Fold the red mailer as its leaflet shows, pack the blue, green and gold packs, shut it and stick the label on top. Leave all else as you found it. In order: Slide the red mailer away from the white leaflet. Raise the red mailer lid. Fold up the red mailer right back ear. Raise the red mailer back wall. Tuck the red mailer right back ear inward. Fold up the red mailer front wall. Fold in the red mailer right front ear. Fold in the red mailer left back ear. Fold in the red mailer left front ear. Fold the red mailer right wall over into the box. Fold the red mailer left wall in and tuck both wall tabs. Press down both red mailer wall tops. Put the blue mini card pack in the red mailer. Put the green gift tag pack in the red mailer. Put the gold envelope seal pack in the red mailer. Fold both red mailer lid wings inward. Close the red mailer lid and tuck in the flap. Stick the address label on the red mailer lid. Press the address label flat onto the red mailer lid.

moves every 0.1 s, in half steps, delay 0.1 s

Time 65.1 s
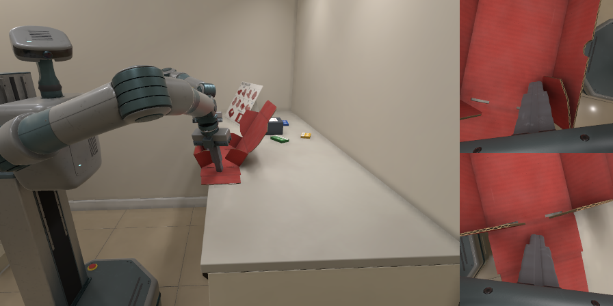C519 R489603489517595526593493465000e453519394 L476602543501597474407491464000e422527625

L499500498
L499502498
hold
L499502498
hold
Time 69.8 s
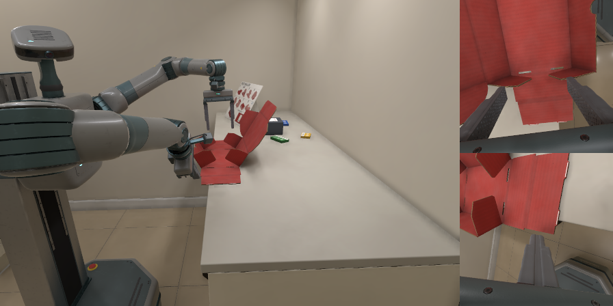C519 R469598465514576564502564423000e426527347 L490579554504600500400504497101e427513615

hold
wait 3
L497498499
R497498502 L496496500
hold
hold
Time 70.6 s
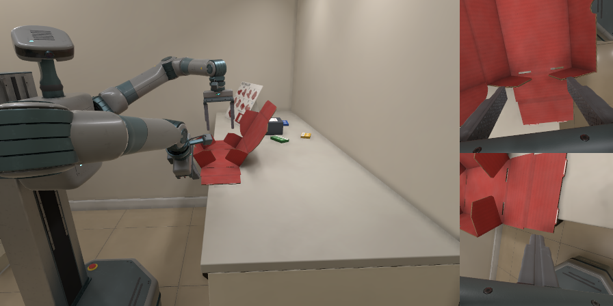C519 R469598465514575564502564424000e425527346 L490580555504600500400504498101e427513614

hold
hold
R497504499 L495514499
R498510497 L491526496499500503500
R498516497 L491534496
R500516496 L493528497499500503494
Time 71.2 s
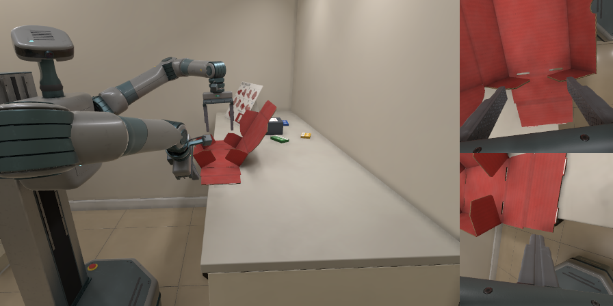C519 R468599465514576564502564424000e426527347 L489582554503600500400503498101e427514615

R498516497 L495520499
R498516497 L495516499
R498516497 L496514500
R500516496 L496518500500500500492
R500516496 L497520502
